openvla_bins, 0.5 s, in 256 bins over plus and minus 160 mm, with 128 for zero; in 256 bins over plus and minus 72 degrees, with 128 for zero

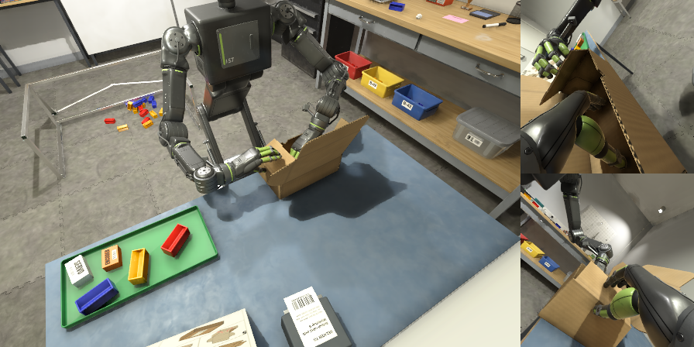R 23 -31 921, 71 22 67, 51 -81 -28, 46, tips 20 23 128, 21 78 128, 4 89 126, -12 96 121, -28 97 106. L 163 -41 1032, 14 80 58, 87 -39 32, 96, tips 14 13 122, 19 -105 124, 2 -105 125, -13 -107 121, -28 -104 103. Base. Camera 760, -4 -67 -74

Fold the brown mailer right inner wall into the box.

140 138 141 102 110 154 116 127 115 127 128 131 126 128 123 127 128 118 128 128 119 130 128 128 128 128 128 128 255 128 128 128 128 128 128 128 128 128 128 128 128 128 128 128 128 128 128
